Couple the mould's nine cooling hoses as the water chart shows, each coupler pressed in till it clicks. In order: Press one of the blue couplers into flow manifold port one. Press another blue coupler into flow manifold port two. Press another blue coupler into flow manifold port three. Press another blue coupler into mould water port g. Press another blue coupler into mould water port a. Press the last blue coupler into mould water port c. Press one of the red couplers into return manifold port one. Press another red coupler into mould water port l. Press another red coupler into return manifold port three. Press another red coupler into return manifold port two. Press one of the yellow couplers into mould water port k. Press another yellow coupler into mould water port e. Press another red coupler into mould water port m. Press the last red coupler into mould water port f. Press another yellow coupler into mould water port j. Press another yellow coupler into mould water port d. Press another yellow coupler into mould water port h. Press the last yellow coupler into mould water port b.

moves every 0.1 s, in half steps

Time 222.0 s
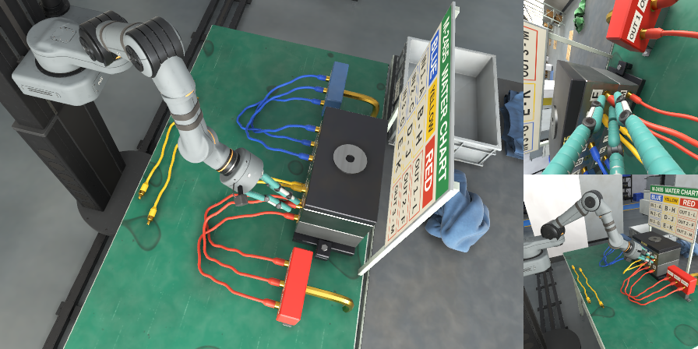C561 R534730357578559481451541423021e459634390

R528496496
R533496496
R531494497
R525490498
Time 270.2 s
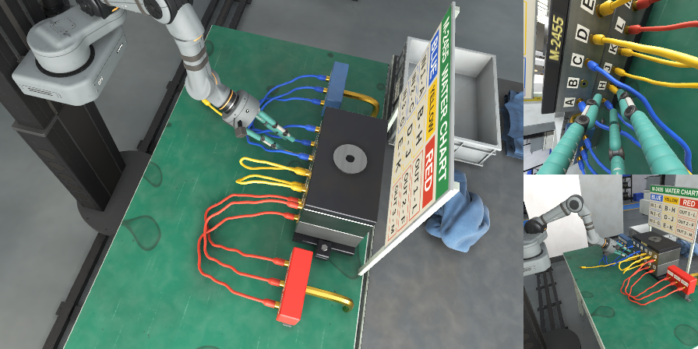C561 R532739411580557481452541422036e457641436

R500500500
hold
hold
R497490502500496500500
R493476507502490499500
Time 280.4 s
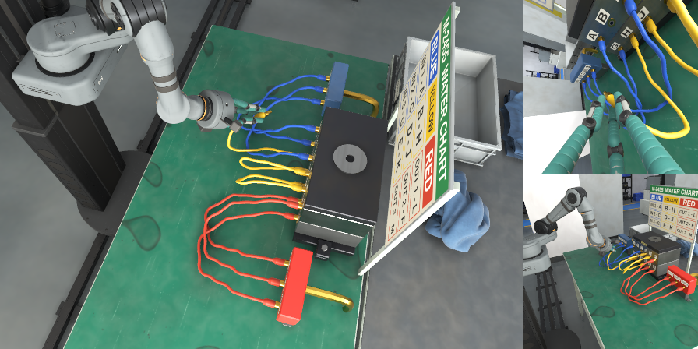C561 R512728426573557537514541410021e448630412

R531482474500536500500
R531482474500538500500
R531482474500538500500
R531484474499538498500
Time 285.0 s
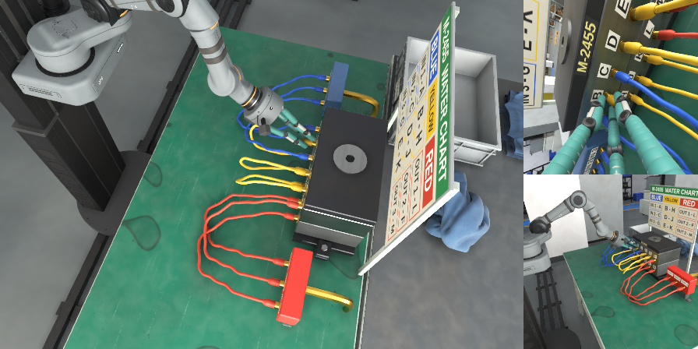C561 R547731407579558481452540422021e463637437

hold
hold
R495498503500500500515
hold
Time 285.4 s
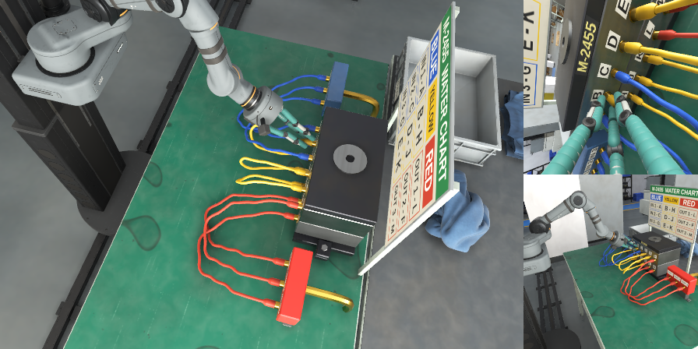C561 R547730407579558481452540422023e463637437

hold
hold
hold
hold
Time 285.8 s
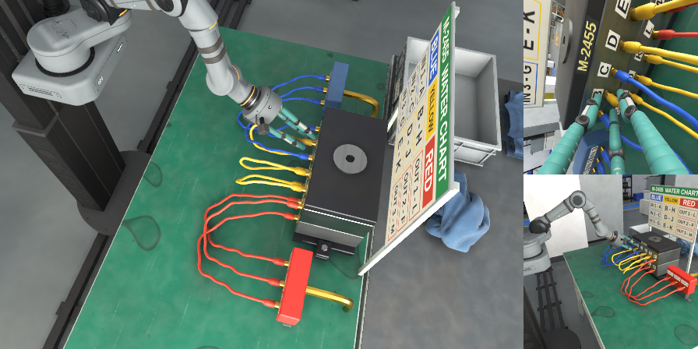C561 R546730408579558481452540422036e463637437

R496496500
R494492501
R485484502
R473472505
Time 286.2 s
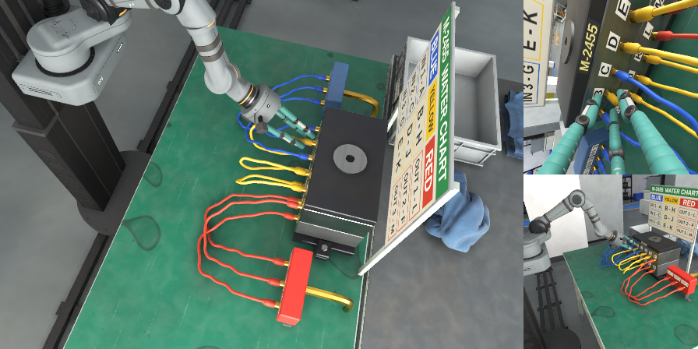C561 R545729408579558481452540422036e461635437

R459458509
R449446513
R446440512500500500504
R451436512
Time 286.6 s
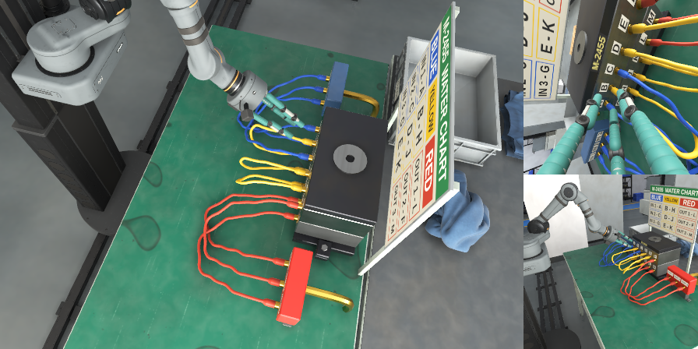C561 R534718410580557481452541422036e452624441

R459440509500500500515
R467450507
R473462505500500500523
R477472505
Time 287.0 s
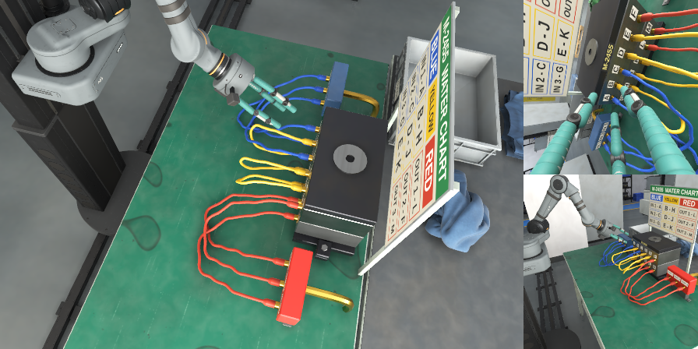C561 R526707412580557481452541422058e442615445

R480476506500498500523
R480476506
R479476504500500500525
R477476505
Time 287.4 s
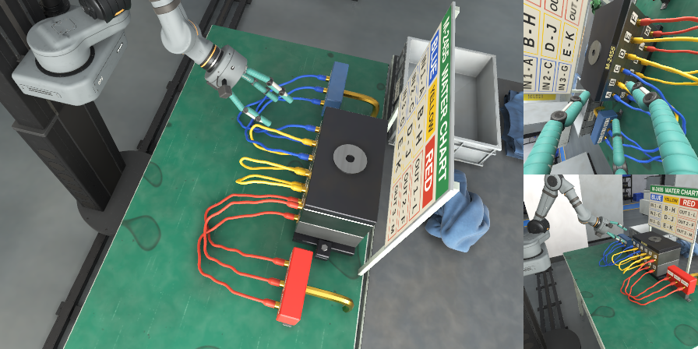C561 R522701413580557481452540422087e437610448

R477476505502500499524
R479478504
R481480503500500500521
R482480504
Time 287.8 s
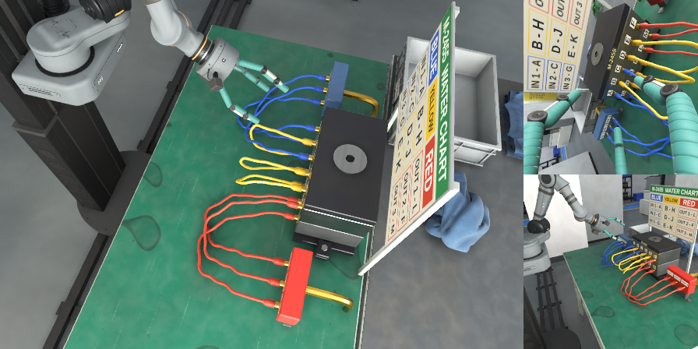C561 R517696414580557481453541422119e432607451

R484484505500500500509
R489488502
R496494500
hold
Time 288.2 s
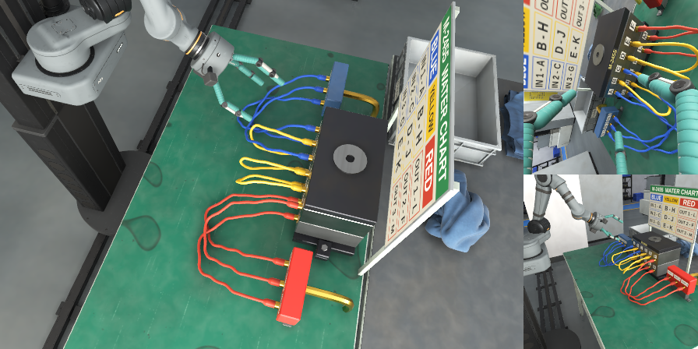C561 R514694415580557481452541422128e429605452

R500500500
hold
hold
hold
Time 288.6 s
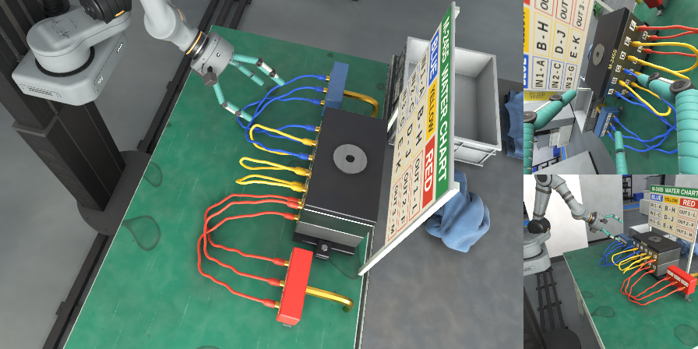C561 R514694415580557481453541422128e429605452

hold
hold
hold
hold
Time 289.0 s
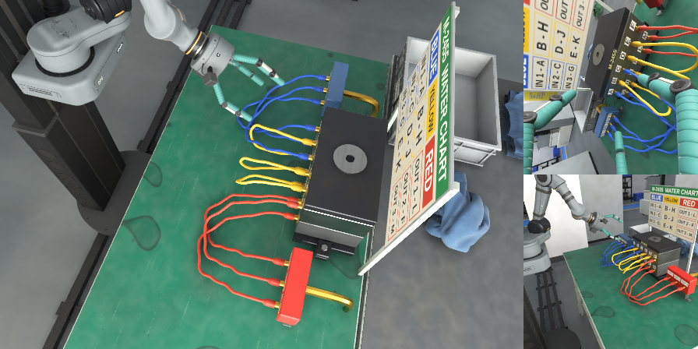C561 R514694415580557481453541422128e429605452

done
